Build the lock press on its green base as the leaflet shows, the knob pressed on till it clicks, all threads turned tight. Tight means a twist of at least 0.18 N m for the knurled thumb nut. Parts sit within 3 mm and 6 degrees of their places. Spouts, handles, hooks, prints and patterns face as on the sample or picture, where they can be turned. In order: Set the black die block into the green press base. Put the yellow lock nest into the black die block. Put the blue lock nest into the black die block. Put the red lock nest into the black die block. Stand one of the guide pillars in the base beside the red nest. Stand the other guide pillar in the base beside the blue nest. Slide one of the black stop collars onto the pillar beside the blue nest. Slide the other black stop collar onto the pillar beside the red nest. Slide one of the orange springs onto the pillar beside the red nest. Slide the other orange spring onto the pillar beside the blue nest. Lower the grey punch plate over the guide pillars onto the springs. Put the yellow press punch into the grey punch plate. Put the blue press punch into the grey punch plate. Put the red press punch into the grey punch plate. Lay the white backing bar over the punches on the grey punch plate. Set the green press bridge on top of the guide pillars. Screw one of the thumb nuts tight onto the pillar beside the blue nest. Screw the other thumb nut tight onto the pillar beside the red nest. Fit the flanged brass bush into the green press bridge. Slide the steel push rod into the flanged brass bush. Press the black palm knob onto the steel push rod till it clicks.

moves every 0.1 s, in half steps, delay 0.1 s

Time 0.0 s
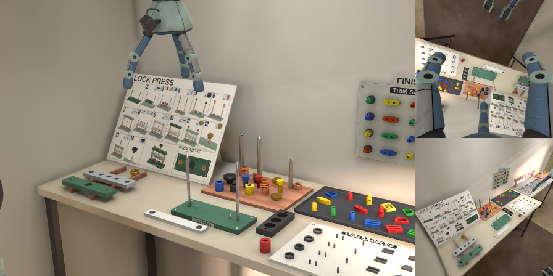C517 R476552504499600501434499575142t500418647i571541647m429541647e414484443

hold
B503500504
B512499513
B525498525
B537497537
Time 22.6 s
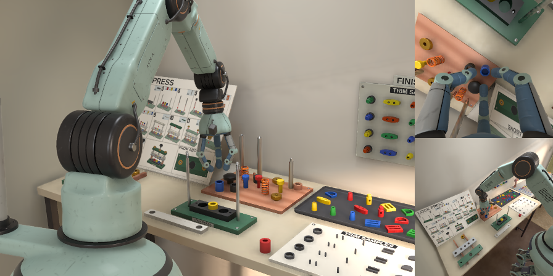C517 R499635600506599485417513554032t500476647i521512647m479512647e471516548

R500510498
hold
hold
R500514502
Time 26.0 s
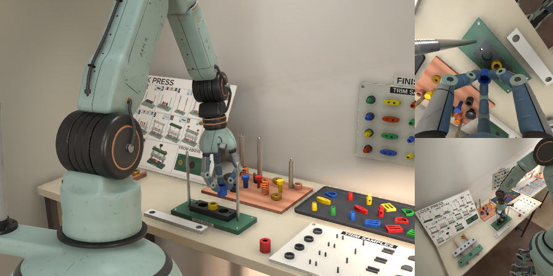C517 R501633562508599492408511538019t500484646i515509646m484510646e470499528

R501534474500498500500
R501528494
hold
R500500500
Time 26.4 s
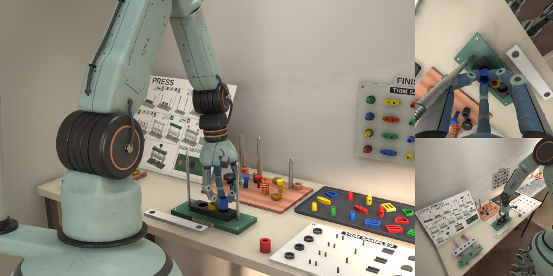C517 R501638557508599493407510536019t500484646i515509646m484510646e472499527

hold
R500500500
R500504500500498502500
R500506498
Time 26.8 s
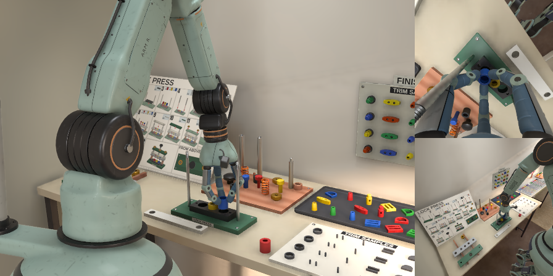C517 R501638557508599493407510536019t500484646i515509646m484510646e472499527

R502508498
R502508498
R500510500
R498510500
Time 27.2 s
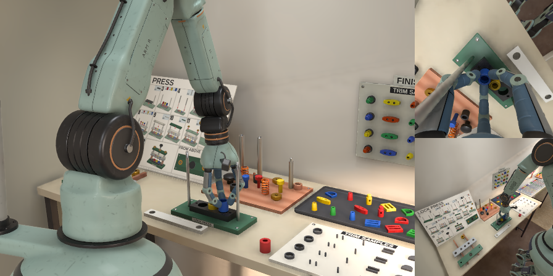C517 R501640556508599493407510535019t500484646i515509646m484510646e473500528

hold
hold
hold
R500506500
R500510500
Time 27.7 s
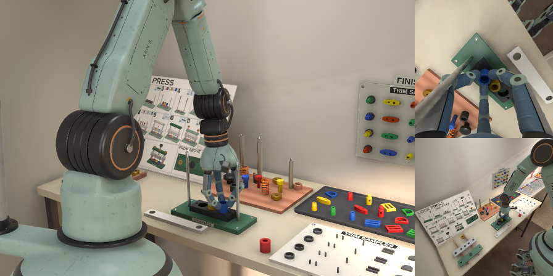C517 R501641556508599493407510535019t500484646i515509646m484509646e473501529

R500510500
R500508500
hold
hold
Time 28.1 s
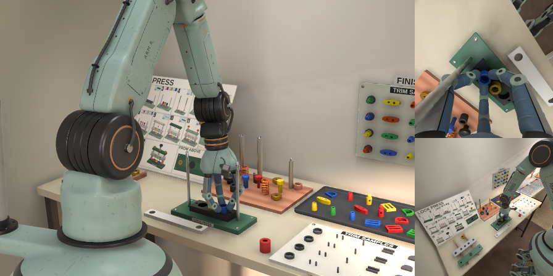C517 R501643556508599493407510535019t500484646i515509646m484509646e474502530

hold
Rt500506497i492495496m509495496
Rt500500501i499500500m501500500
Rt500498500i502501500m498501500
Rt500496500i503502500m496502500
Rt500493499i505503500m495503500
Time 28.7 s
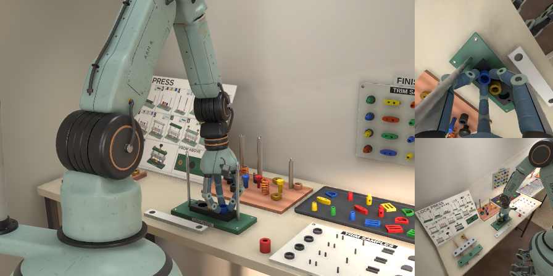C517 R501643556508599493407510535023t500482647i517510646m482510647e474502530

hold
Rt500497500i502501500m497502500
hold
R500484500m498501500
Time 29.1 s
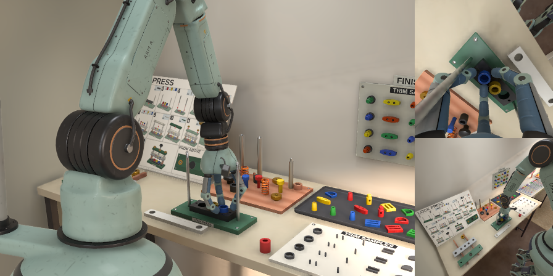C517 R501643556508599493407510535033t500476647i521512646m478513646e474502530

R500456500
R500426498m501499500
R500402498m502499500
R500392500
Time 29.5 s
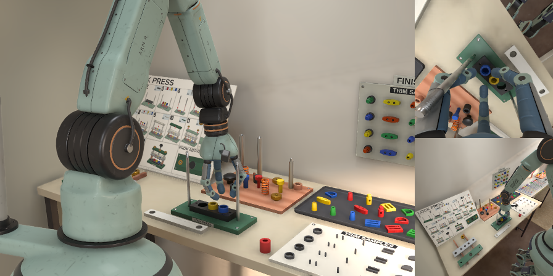C517 R501632556508599493407510535033t500476647i521512646m478513646e470497524

R500386500
R507392489500500502500
R517406468502502504500
R532442443503504506500
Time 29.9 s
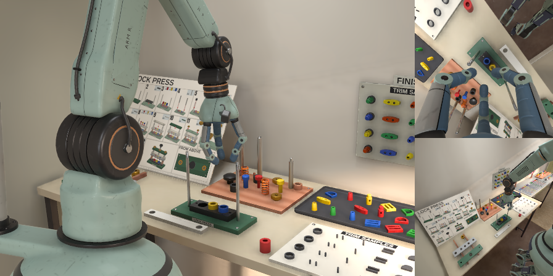C517 R502608555507600494407509535032t500476647i521512646m479512646e461487509

R546484420505504509500
R556514407505504511500
R558524404505504513500
R556528405505504511500
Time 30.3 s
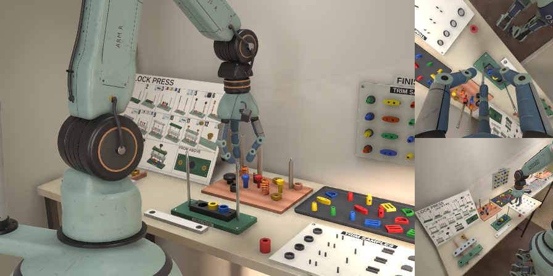C517 R512605537500600498408500538032t500476647i521512646m479512646e459485500

R552532407505506511500
R544550422505504509500
R531578449504502504500
R519602474500502502500
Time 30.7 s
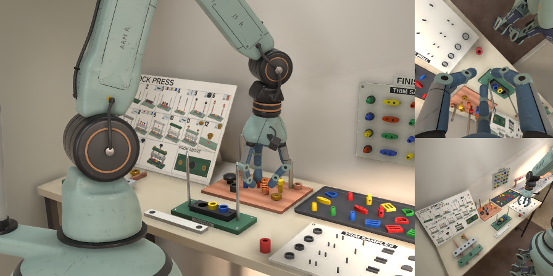C517 R522614519492600504409492541032t500476647i521512646m479512646e469487499

R507612491
R500600500
R498580502
R500548500
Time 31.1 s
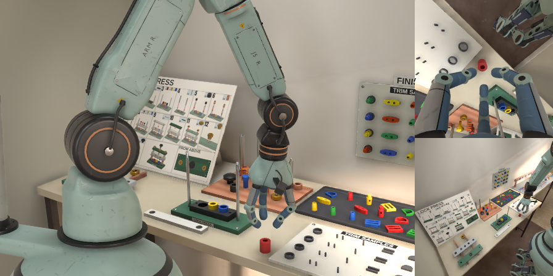C517 R523637517491600503410491542032t500476647i521512646m479512646e487496505

R500522500
hold
hold
hold
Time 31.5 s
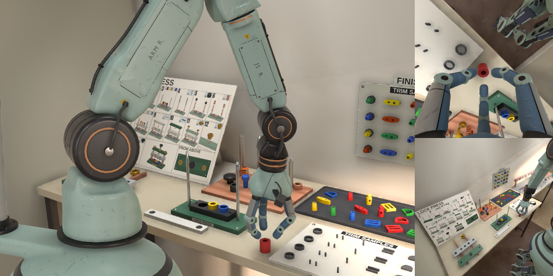C517 R523641517492600503410492542032t500476647i521512646m479512646e492499508

R500512500502500500500
R498526502
R498528502502500500500
R500524502
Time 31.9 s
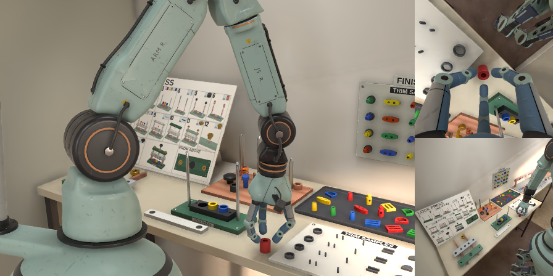C517 R523644517492600503410491542032t500476647i521512646m479512646e495501508

R500514500
hold
hold
Rt500505500i496498500m504498500
hold
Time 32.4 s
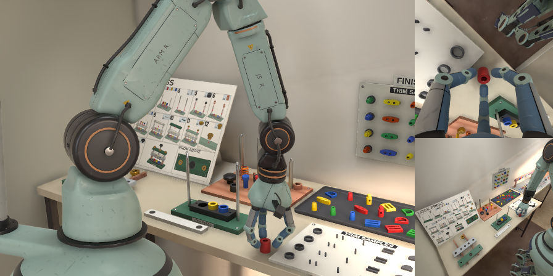C517 R523647517492600504410491542032t500476647i521512646m479512646e497503509

Rt500506500i496498500m504498500
Rt500506500i496497500m504497500
Rt500506500i496497500m504497500
Rt500503499i497498499m503498499
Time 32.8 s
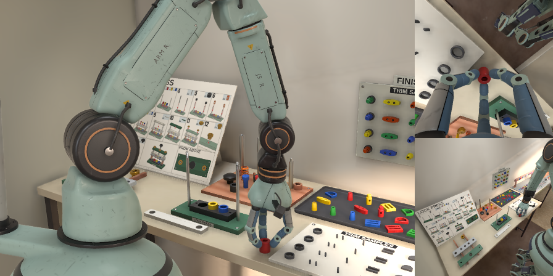C517 R523647517492600504410491542022t500482647i517510647m483510647e497503509

Rt500507496i491495495m509494495
Rt500512493i485491491m515491491
Rt500513493i484491491m516490491
Rm515491491
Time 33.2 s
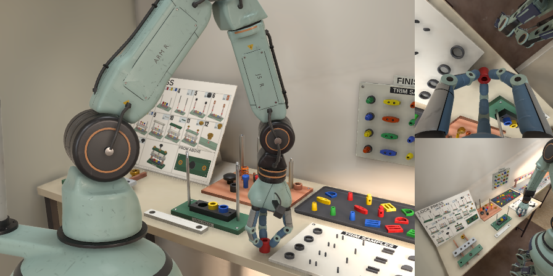C517 R523647517492600504410491542020t500483647i516509646m484510646e497503509

hold
hold
R500470500
R500438498
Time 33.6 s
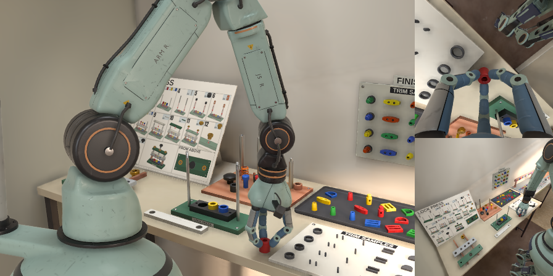C517 R523646517492600504410491542019t500484646i516509646m485510646e497503509

R498412498
R498396500
R496388504498498500500
R489394513498494500500
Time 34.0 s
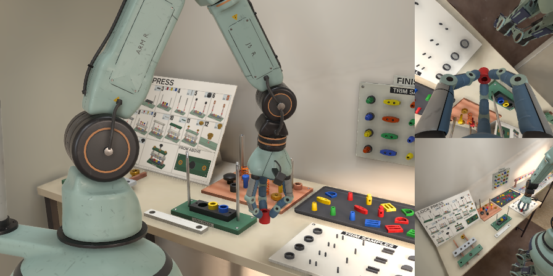C517 R523626517492600504409491541019t500484646i516509646m485510646e483493503

R469418543498486500500
R450444571498478500500
R441468586500472500500
R436478592500470500500
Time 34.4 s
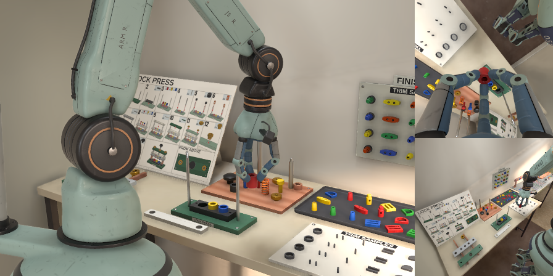C517 R515610528493600502405493530019t500484646i516509646m485510646e466486500

R434480594500470500500
R434482592500470500500
R434480594500470500500
R434484592500470502500
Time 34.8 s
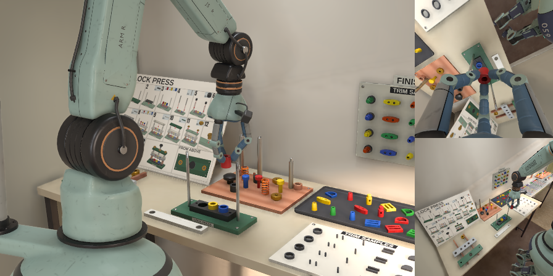C517 R503606545494600500401494511019t500484646i516509646m485510646e460485502

R439500586500472502500
R446524579502476502500
R464564553502484502500
R486598523
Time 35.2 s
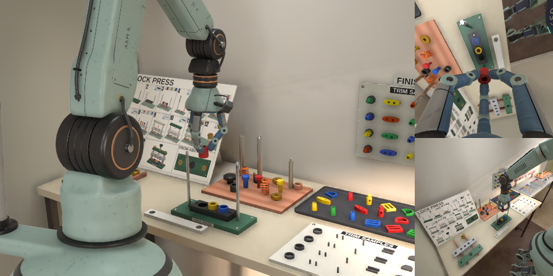C517 R489608565494600497401494489019t500484646i516509646m485510646e459487509

R497614508502498502500
R500614502
R500592500
R500566500
